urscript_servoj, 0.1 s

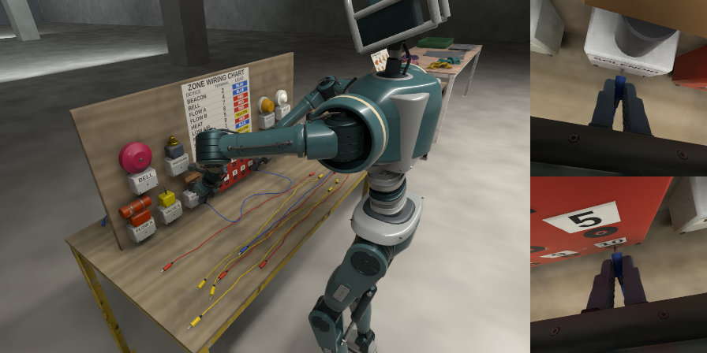R joints 83 16 -123 72 -122 44 -100, 600 -107 57, 48 0 -88, 0 -100 0, 11. L joints 84 32 -123 78 -123 38 -108, 599 220 62, 49 0 -87, 1 -100 1, 11. Torso joints 487. Base. Camera -206 844 744, 53 -68 -51, -80 -60 -3
servoj([1.4406, 0.2853, -2.1451, 1.2568, -2.1256, 0.7635, -1.7396]) # right
rq_move(229) # right
servoj([1.4625, 0.5660, -2.1480, 1.3645, -2.1452, 0.6596, -1.8777]) # left
rq_move(229) # left
set_torso([0.487])
set_base([0.000, 0.000, 0.0000])

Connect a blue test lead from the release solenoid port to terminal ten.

servoj([1.4386, 0.2812, -2.1435, 1.2410, -2.1253, 0.7568, -1.7462]) # right
rq_move(255) # right
servoj([1.4607, 0.5598, -2.1459, 1.3496, -2.1443, 0.6547, -1.8828]) # left
rq_move(255) # left
